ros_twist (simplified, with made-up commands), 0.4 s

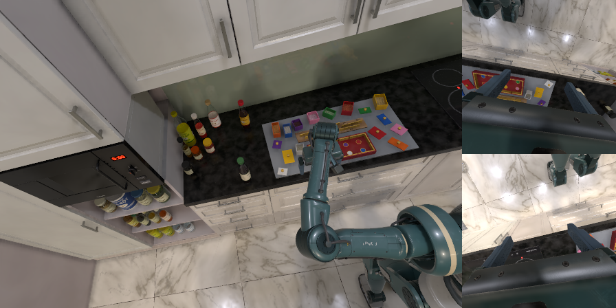R 306 -295 269, 0 0 -100, 0 100 0, 110. L 336 420 317, 0 0 -100, 0 100 0, 110. Base. Camera -76 608 1118, 56 13 -82, -9 -97 -21

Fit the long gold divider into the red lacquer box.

right_twist: {linear: {x: 0.000, y: 0.000, z: 0.000}, angular: {x: 0.00, y: 0.00, z: 0.00}}
right_gripper: {position: 0.110}
left_twist: {linear: {x: 0.000, y: 0.000, z: 0.000}, angular: {x: 0.00, y: 0.00, z: 0.00}}
left_gripper: {position: 0.110}
cmd_vel: {linear: {x: 0.113, y: 0.160}, angular: {z: 0.322}}
